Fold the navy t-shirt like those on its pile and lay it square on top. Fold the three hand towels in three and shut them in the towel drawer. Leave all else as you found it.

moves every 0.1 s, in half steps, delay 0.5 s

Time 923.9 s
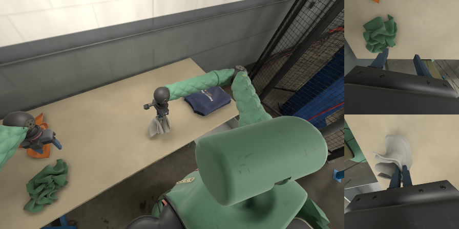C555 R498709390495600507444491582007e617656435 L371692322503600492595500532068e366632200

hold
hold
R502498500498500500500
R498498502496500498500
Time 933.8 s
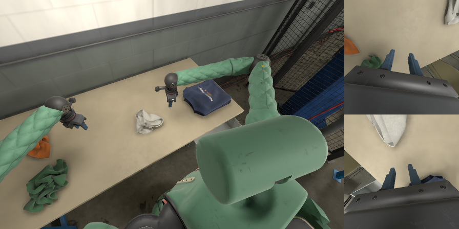C555 R514712417500600500476500597034e637632432 L395698357507599510598495481037e361636229

R532494507 L550524546514534496500
R530494507 L548524544514532496497
R530490507 L550520544512530492500
R530492507 L549524540508528490497
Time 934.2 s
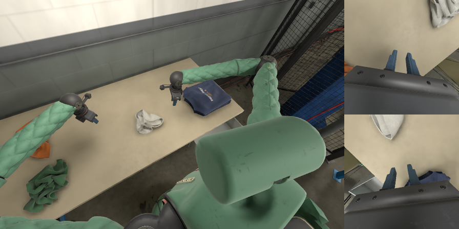C555 R522710420500600500476500597031e645632429 L407703373513597518588497453025e361639241

R528492507 L547528538508526490500e514532560
R526492505 L547530536508526490497e514532554
R528492505 L545534536508528488500e516536553
R526492505 L543534535508526488500
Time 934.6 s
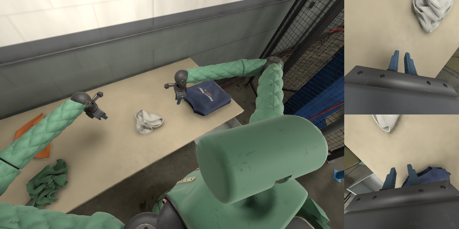C555 R528710422500600500476500597031e653631426 L416707383521595523576499434016e363645251

R526494505 L543536533508526490500
R524494505 L541538531508526490497
R522494505 L537538529506526490500
R520494505 L535536525506524490495
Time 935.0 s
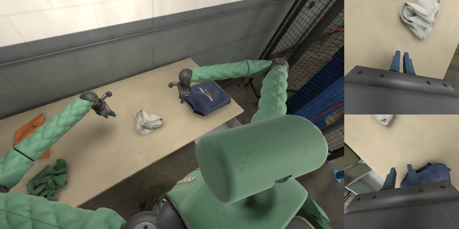C555 R535708424500600500476500597031e659631423 L428715393534591522558498419010e365651261

R518494503 L531534519506522490500
R514494502 L525528515506518492500
R512496500 L520524511504514494500
R508496500 L516516509504512496500e515516530
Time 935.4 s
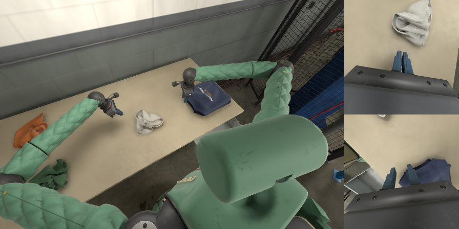C555 R540708426500600500476500597031e665631420 L437723400546587519541498409004e368659270

R506496500 L510512504504508496500
L504504502502504498500
hold
hold
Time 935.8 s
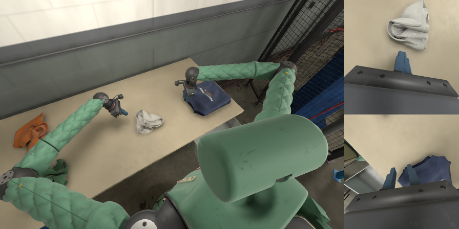C555 R544707427500600500476500597031e668631418 L443730405554583514526499404000e373667278

hold
hold
hold
R498498494 L498498496
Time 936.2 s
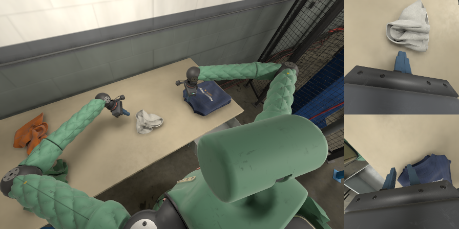C555 R545707427500600500476500597031e670631417 L445733406556582512521500402000e374669280

L496498494
R498496496
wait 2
L504500500
L506502500
L510508502502502498500
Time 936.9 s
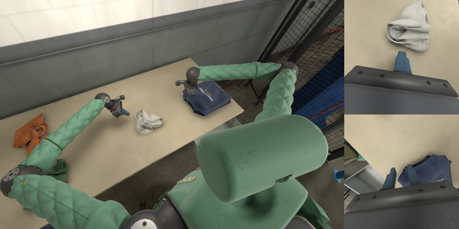C555 R545707427500600500476500597031e670631417 L445733406556582512521500402000e374669280

L516512503502502496500
L522518507502502494500
L526522509502502494500
L530524507502504494500
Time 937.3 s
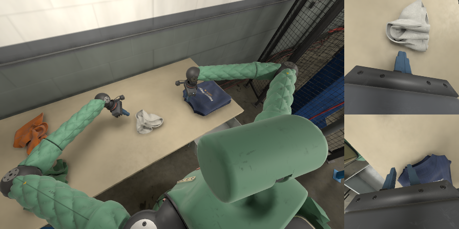C555 R545707427500600500476500597031e669631417 L445733406556582512521500402000e374669280

L530522507502504494500
L530522507502502494500
L532522507502502494500
L532520505502504492500e523526527
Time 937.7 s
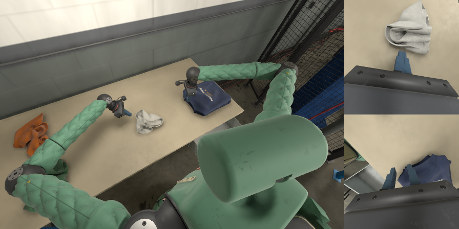C555 R545707427500600500476500597031e669631417 L448736408558580512520500402000e376672282

L532518505502504492500
L528516503502504492500
L522512503502504494500
L516506501502502496500
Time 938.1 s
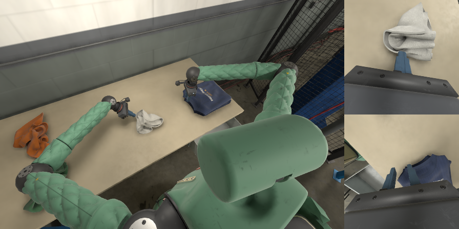C555 R545707427500600500476500597031e669631417 L455742410562577511518500402000e379678285

L510502500
L504500498500500498500
hold
hold
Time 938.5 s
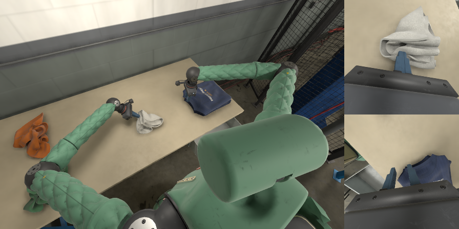C555 R545707427500600500476500597031e669631417 L461746411566574510515500401000e383683288

hold
R494496492502500500500 L498494498
R484496487504500502500 L496492496
R469498477508500504500e467496519 L490488496
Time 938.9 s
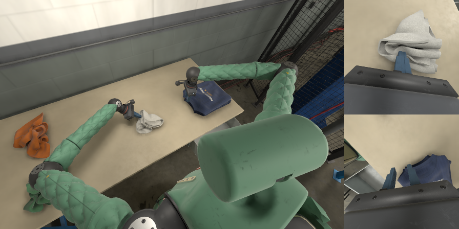C555 R545707427500600500476500597031e669631418 L464748412568572510514500401000e384685289

R457498467512500506500 L484484497500498502500
R438498456518498507500 L480478495
R426500448522498509500 L476474493500496504500
R416504439524498509500e405506545 L472472491e490478498
R412506437526498511500e393506546 L468472489500498504500e490478496
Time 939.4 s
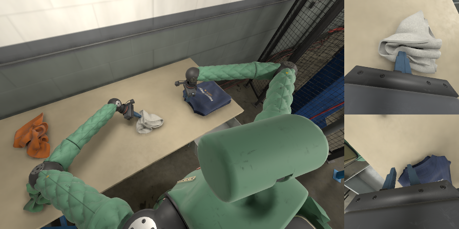C555 R543707426499600501476499597031e668631418 L463747412569572510514500401000e384685289

R410508437526498511500e382512546 L468474487500502502500
R410510435528498511500e373520540 L467474485500506500500e500500502
R414512439528498511500e365524535 L467476483500508500500e496490498
R412514441530500509500 L465476481500508500500
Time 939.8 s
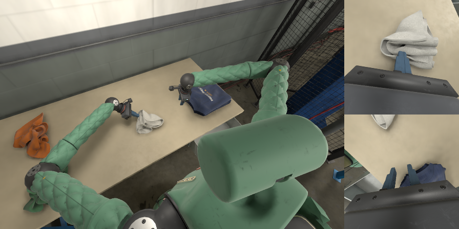C555 R531707418494599513475486596031e658631424 L459744411567573511516500401000e382682287

R410524447530502507500 L465478481500508500500
R408534451532504505500 L465480481500508500500
R413542461530504503500e336542500 L467482479500508500500
R423542467528504503500e356538491 L471484481500508500500
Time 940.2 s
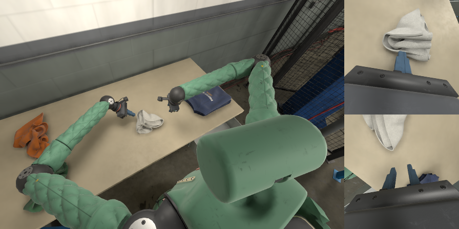C555 R512710405487594532476466591031e634633433 L452739409566574510514500401000e379678284

R439536474522504503500e387536486 L477486485500506500500
R453530482518502501500e413530485 L484488487500504500500
R470520489512502502500 L492490490
R484512493508500502500 L496494494500502502500
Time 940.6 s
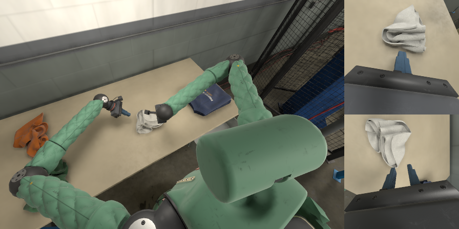C555 R493715394483583552480445581031e600640438 L445735406567574506509500400000e376675281

R494504498
hold
hold
hold
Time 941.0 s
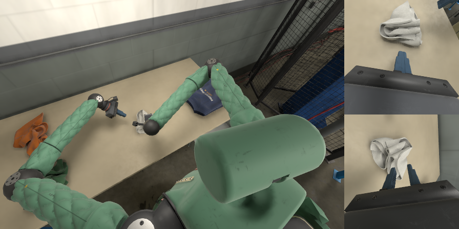C555 R480723389483574565483433572031e575647435 L439733403567574503505500400000e375674278

hold
hold
R506496500 L504496500
L506496502
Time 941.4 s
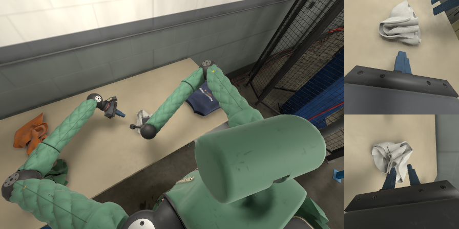C555 R476726388483571569483429568031e570649434 L438732402567574503503501400000e375673278

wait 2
R502498500
hold
R504498500
R504498500502502502500
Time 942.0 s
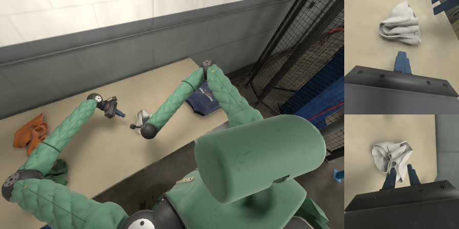C555 R476726388483571569483429568031e570649434 L438732402567574503503500400000e375673278

R506498502504502504500
R506498502504502508497
R508498504506504510500
R508500506508506512500
R510500508510506512500
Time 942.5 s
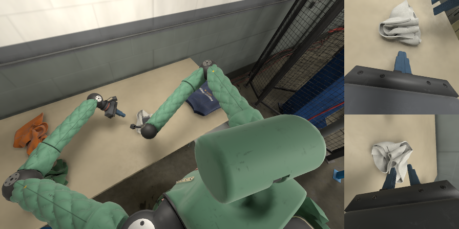C555 R476726388483570569483429568031e570649435 L438732402567574503503501400000e375673278

R510502508512506514500
R508504510512506514500
R506506510512506514500e498512498
R504504510510506514497e498510498
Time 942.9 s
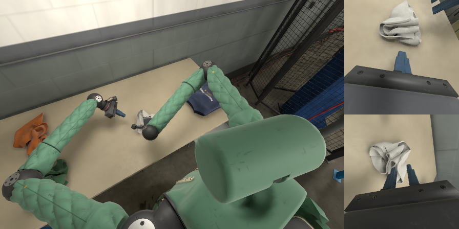C555 R477726389481567572489425566028e571650434 L438732402567574503503501400000e375673278

R506506510510506514500e500512498
R504508510513506516500
R504510510512506514500
R504510510510506514500
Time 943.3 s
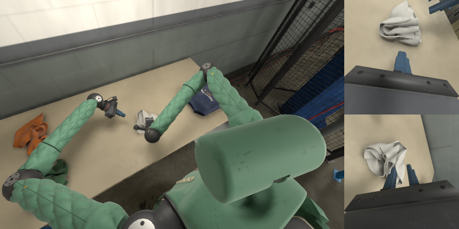C555 R478727391478558578499420560028e572653434 L438732402567574503503501400000e375673278

R502510512510504514500
R502516512508502510500
R502520510504502506500
R500522508
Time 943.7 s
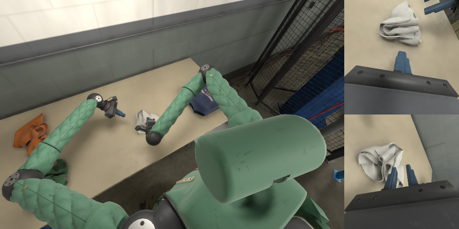C555 R479729394476549584511415552025e571655434 L438732402567574503503501400000e375673278

R498520508e498508498
R500514506e496502498
R500508504
hold
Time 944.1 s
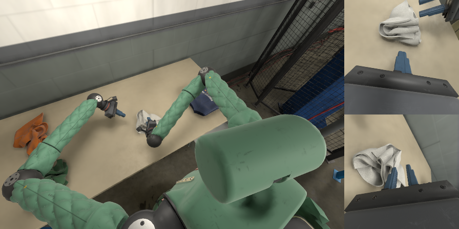C555 R479732396475541588519413546025e571659433 L438732402567574503503501400000e375673278

hold
hold
R504500500500500498500
R502502500498500498500
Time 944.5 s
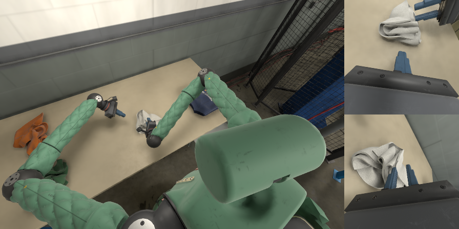C555 R478736398475541588520413546025e570661432 L438732402567574503503501400000e375673278

R502504500494498496500
R502504500492498494500
R502504500492498492500
R502506500490496492500
R502506500490496492500
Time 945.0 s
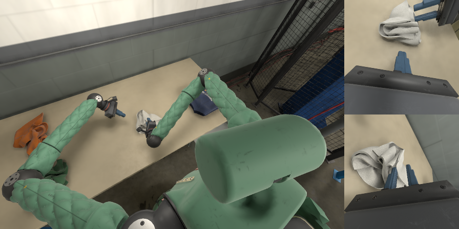C555 R478737398475541588519413546025e571661432 L438732402567574503503501400000e375673278

R502506500490498492500
R502504500494498494500
R502502500496498496500
hold
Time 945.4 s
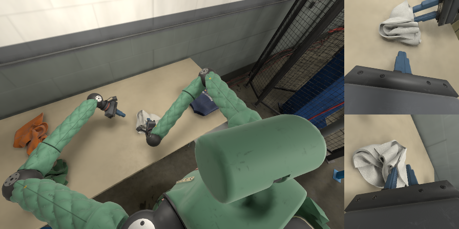C555 R478739398476547585515415551025e572661433 L438732402567574503503501400000e375673278

hold
hold
R502500502
R500504504
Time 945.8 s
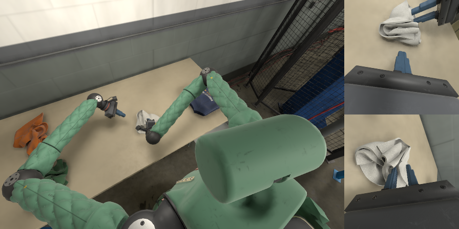C555 R478740398477553582510418556025e574660433 L438732402567574503503501400000e375673278

R500508510e500500500
R498508512500502502500
R498506514502502504500
R498506514506500504500
R498504514510498502500
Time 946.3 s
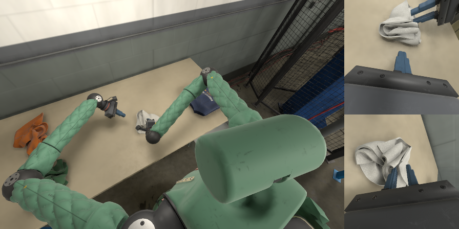C555 R478741399477554581508418557025e574660433 L438732402567574503503501400000e375673278

R498504512510500502500
R498502512510500504500
R500500510510500504500
R500498506
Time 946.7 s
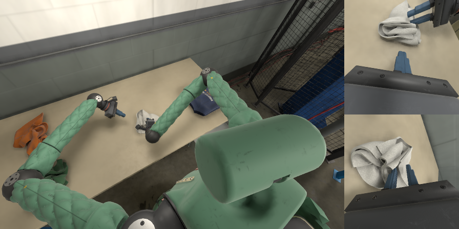C555 R477743402477553582510418556025e574661433 L438732402567574503503501400000e375673278

R502498502504500502500
R502498502
Re494496500
hold
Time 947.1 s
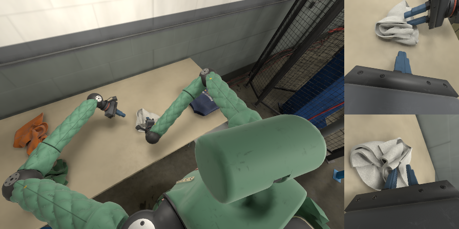C555 R476744405476546585511414550025e573662433 L438732402567574503503501400000e375673278

hold
L506494504
L512490508498500504500
L521484517498500510500
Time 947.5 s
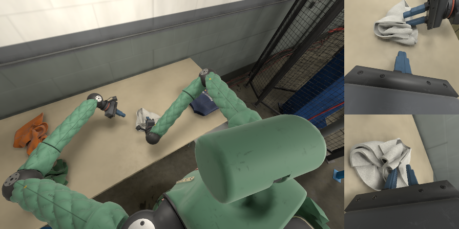C555 R476744405475544586512413548025e572662432 L438732402567574503503501400000e375673278

L529478525500498514500
L541476535499498518500e516472559
L547478540499498524500
L558480544499496528500
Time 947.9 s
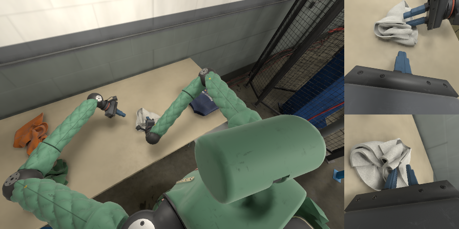C555 R476744405475544586512413548025e572661433 L439732402567574503503501400000e375673278

L561488542497496530500
L569494542497496526500e541476589
L573506540499496524500e545480587
L577520533499496522500e549488582
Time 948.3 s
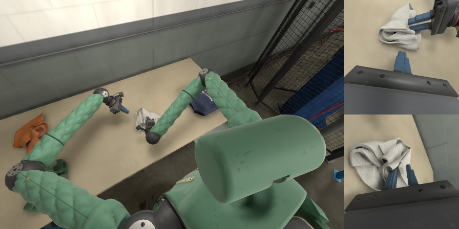C555 R476744405475544586512413548025e572661433 L445728409558581502504500400000e376669285

L577532527499498520500
L561540520499498518500
L544548508501498516500
L524552501500498510500
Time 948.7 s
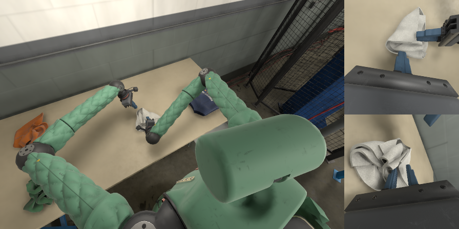C555 R476744405475544586512413548025e572661433 L459726418541591502508499400000e382662301

L512556498
L504552498e518532509
L502546498e516530507
L502530498e512522506
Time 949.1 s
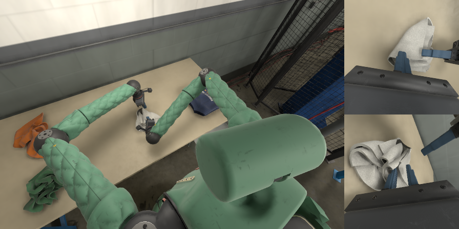C555 R476744405475544586512413548025e572661433 L472733423529596502509499400000e391660316

L502518496
L500504498
hold
hold
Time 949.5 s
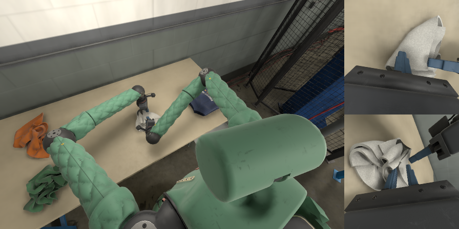C555 R477744405475544586512413548025e572661433 L475745424524597502510499401000e395665319

hold
hold
L500500498
hold
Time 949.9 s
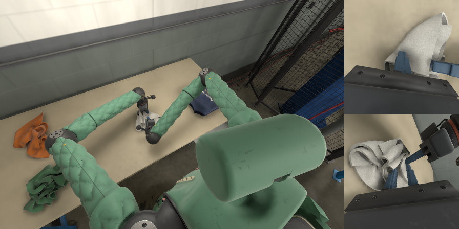C555 R477744405475544586512413548025e572661433 L476750424524597502510499401000e396667319

L500498498
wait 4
R498498500
R498500506
R496502512500500498500
R495504516
R493504518 L502500498
R495504518
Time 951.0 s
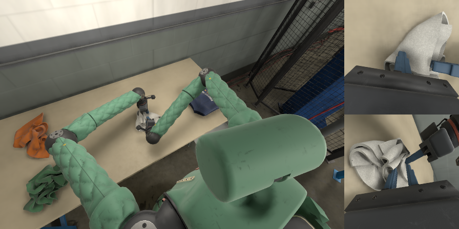C555 R477744405475544586512413548025e572661433 L476750424524597502510499401000e396667319

R495502516500500500497
R496502510
hold
R500500502
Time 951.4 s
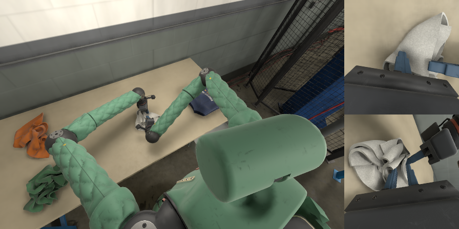C555 R476745407476544586512413548025e572661433 L475750424524597502510499401000e396667319

hold
L500500496
R500498500
R500498500502500500503
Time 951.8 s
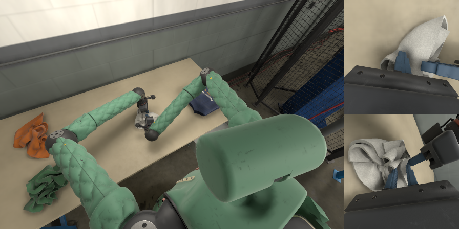C555 R475746411476544586512413548022e573661433 L476751424524597502510499401000e396667319

hold
hold
R500496500
R500494500504500500500
R500492500506500502500 L502500498
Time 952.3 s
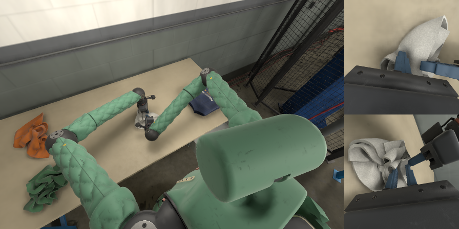C555 R475746411475544586512413548022e573661433 L476751424524597502510500401000e396667319

R500488502510500502500e486494498
R500486502510500502500
R500484500512500504500
R500486500512500504500 L500500496
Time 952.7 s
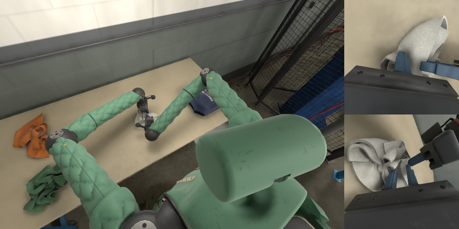C555 R475746411475544586512413548025e573661433 L476751424524597502510500401000e396667319

R500484500510500504500
R500488500508500502500
R500492500
R500494498
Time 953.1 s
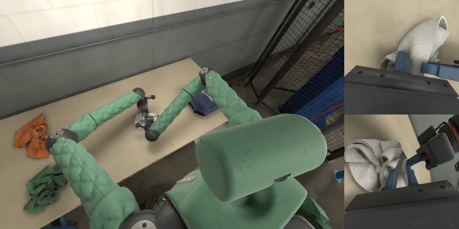C555 R474744412475539589512410543025e571659433 L476751424524597502510499401000e396667319

hold
hold
hold
hold
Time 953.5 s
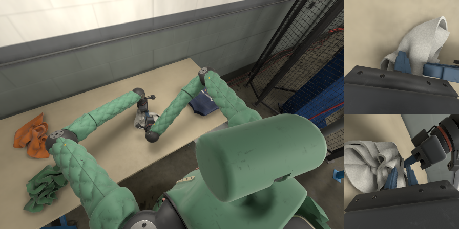C555 R475742412474532591515408536025e570659433 L476751424524597502510499401000e396667319

hold
R498498498
hold
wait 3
R498496502502500502500
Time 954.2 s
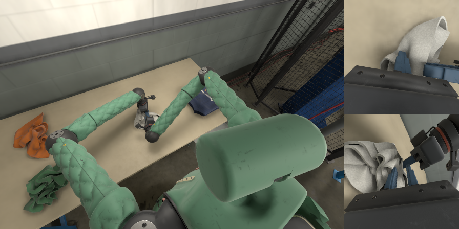C555 R474741412474531591514408536025e570659433 L476751424524597502510499401000e396667319

R494494506500500502495
R494494508498500498500
R494494508496498494494
R494496508494498490500
R496498506492496488497e502482504
R498498502490496488500
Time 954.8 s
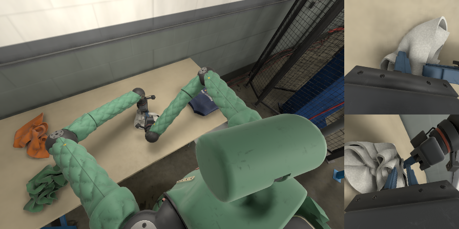C555 R474741413474531592515408535025e570659433 L476751424524597502510499401000e396667319

R498498500492498490500
R498498500494498492500
R500498500496498494500
hold
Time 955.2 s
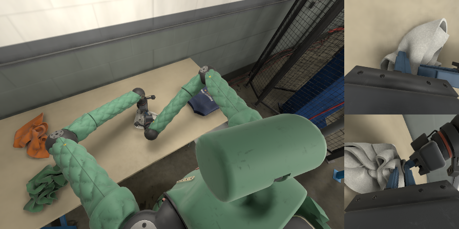C555 R473741415475536590510409539014e571657433 L476751424524597502510499401000e396667319

hold
hold
R502496494
R504496488500500500505
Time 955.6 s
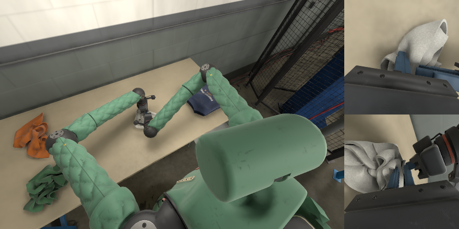C555 R472741415475543587503411545014e571654434 L476751424524597502510499401000e396667319

R505492480
R507488472500500500505e490500498 L500500498
R509486468
R509484470500500498504 L500498498
R509482470
